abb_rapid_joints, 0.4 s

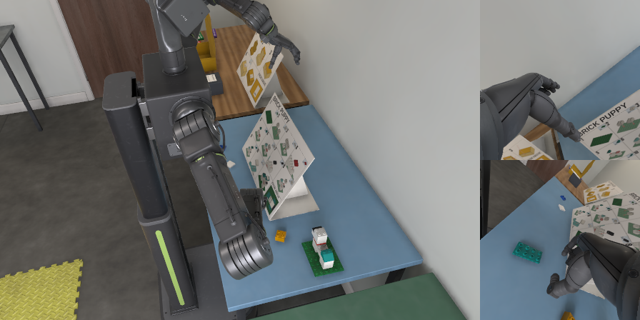R joints 20 70 -83 136 29 -32 -1, 205 -140 69, 0 0 -100, 22 98 0, 25, tips 13 13 90, 14 65 91, 6 37 62, -8 34 55, -18 32 50. L joints 145 57 -126 134 82 -68 75, 435 188 431, 0 0 -100, -100 0 0, 81, tips 13 10 103, 18 -89 104, 3 -90 105, -11 -90 102, -24 -88 86. Torso joints 816. Base. Camera 41 -920 1020, 14 74 -66, 97 -23 -6
T_ROB_R: MoveAbsJ [20.3,70.2,-83.4,135.6,29.2,-31.8,-1.5], vmax, fine, tool0;
T_ROB_R: g_MoveTo 24.9;
T_ROB_R: Set_thumb [13.2,13.1,90.4];
T_ROB_R: Set_index [13.5,64.6,90.9];
T_ROB_R: Set_middle [5.6,36.5,62.0];
T_ROB_R: Set_ring [-8.4,33.8,55.1];
T_ROB_R: Set_little [-18.1,32.4,49.7];
T_ROB_L: MoveAbsJ [144.6,56.7,-125.8,133.6,82.4,-68.3,75.4], vmax, fine, tool0;
T_ROB_L: g_MoveTo 80.6;
T_ROB_L: Set_thumb [12.6,10.4,103.3];
T_ROB_L: Set_index [17.7,-89.1,104.2];
T_ROB_L: Set_middle [3.3,-89.6,105.2];
T_ROB_L: Set_ring [-10.5,-90.1,102.1];
T_ROB_L: Set_little [-23.6,-87.9,85.7];
Set_torso [815.9];
Set_base [0.0,0.0,0.0];

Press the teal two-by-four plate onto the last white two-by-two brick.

T_ROB_R: MoveAbsJ [23.3,60.0,-93.4,128.2,33.0,-32.9,-17.8], vmax, fine, tool0;
T_ROB_R: g_MoveTo 27.0;
T_ROB_R: Set_thumb [12.8,11.9,90.1];
T_ROB_R: Set_index [13.3,66.3,91.1];
T_ROB_R: Set_middle [5.6,36.5,61.8];
T_ROB_R: Set_ring [-8.5,34.2,55.5];
T_ROB_R: Set_little [-17.8,32.3,49.7];
Set_base [-0.1,0.1,0.0];
